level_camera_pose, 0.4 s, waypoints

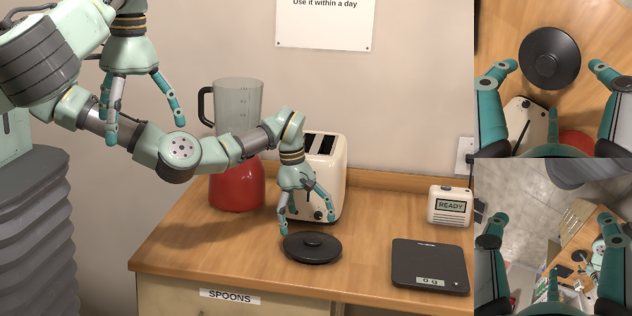R -173 312 996, 0 100 0, 24 0 97, 142, tips 0 -82 147, 71 41 147, -71 41 147. L 168 664 1360, 19 98 -4, -69 10 -72, 121, tips 0 69 146, 59 -34 147, -59 -34 146. Camera 753, 0 35 94, 100 -1 0
R457578499500600500524500597142t500500500i500500500m500500500 L542666590519598496431510428121t500500500i500500500m500500500

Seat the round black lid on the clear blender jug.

L542681590519598495432510427122t500500501
